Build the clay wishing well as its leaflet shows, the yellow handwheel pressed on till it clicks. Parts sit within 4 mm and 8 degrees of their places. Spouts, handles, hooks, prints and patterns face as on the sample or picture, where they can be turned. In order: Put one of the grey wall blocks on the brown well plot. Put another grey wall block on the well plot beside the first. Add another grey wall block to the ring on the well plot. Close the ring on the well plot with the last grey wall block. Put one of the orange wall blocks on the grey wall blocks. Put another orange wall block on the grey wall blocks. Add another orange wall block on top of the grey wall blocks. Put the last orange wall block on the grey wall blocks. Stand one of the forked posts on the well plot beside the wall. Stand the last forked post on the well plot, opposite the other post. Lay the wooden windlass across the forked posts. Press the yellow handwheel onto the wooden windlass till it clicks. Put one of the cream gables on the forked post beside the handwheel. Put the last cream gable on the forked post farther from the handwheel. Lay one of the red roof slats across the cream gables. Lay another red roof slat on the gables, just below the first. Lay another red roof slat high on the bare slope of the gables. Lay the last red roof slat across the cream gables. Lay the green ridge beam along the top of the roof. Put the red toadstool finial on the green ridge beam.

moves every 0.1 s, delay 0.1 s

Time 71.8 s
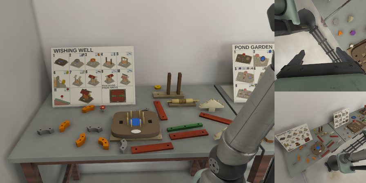C530 R663616404500600500551500586110e587547358

R473504509e487500491
R489501505e490498506
Re493497511
R496501501500501501460
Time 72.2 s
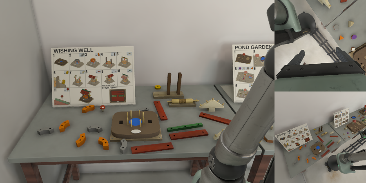C530 R654618408500600500554500584110e581546355

R478505509500503500460e494502490
R460508516500504500460e488503483
R452509518500506500465e482502488
R452510519500506500500e480501494
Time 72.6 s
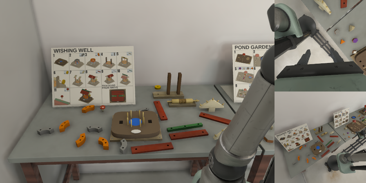C530 R642620413500600500558500581055e578547352

R453510519500506501500e481500496
R452510519500506501500e485501495
R452510519500506500500e491502493
R452510519501505501500e490501497
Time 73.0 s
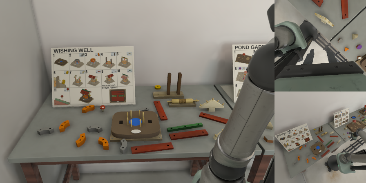C530 R620625422501600499566500575043e570547350

R453509519501505501500e490500501
R453510519500506501500e494500502
R452510519500506501500e500499502
R452510519500506501500e505498504
